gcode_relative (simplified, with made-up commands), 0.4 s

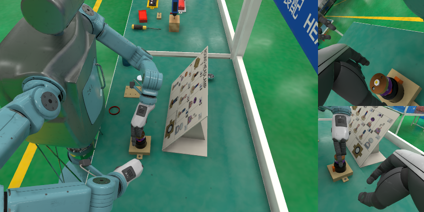R 301 -308 183, -27 40 -88, 83 56 0, 12, tips 16 28 124, 15 66 125, 6 43 74. L 322 -102 108, 0 0 -100, 30 95 0, 71, tips 16 12 123, 15 -104 124, 6 -43 74. Base. Camera 414 -670 904, -2 67 -75, 100 4 1

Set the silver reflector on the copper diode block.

T1 G91 G1 X0.0 Y0.0 Z0.0 A0.0 B0.0 C0.0 S11.6
T2 G91 G1 X1.5 Y2.0 Z6.5 A0.3 B0.2 C0.7 S69.0
T2 M100 (thumb) 0.0 -4.0 0.5
T2 M100 (index) 0.1 3.3 0.5
